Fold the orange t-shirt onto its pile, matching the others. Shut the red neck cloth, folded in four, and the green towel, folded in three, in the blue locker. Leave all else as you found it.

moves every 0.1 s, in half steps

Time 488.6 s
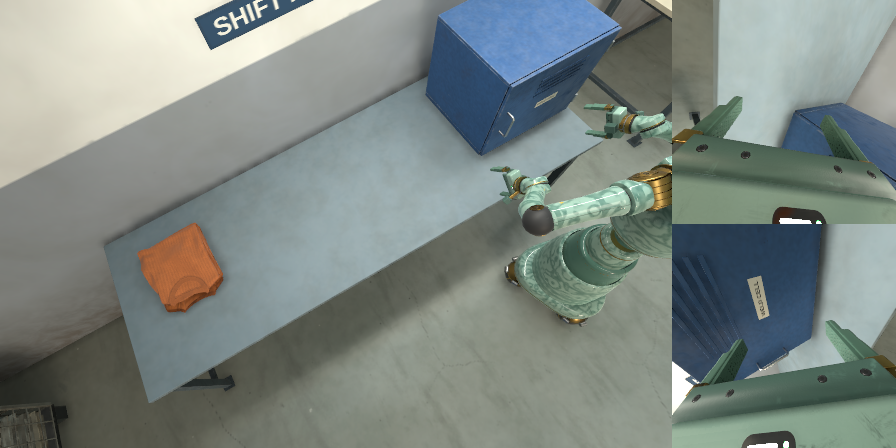C566 R715819489442554561537584461110e811822460 L633855444466575556460434564110e626769363

done
